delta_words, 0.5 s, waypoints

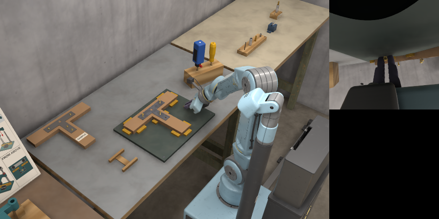R 116 1092 1268, -68 70 24, -34 0 -94, 8. Base. Camera 1107, 1 66 75, 100 -1 0

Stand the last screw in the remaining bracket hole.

R left 14 up 36 near 10 tipaway 8 ccw 18 tipright 10 close 8
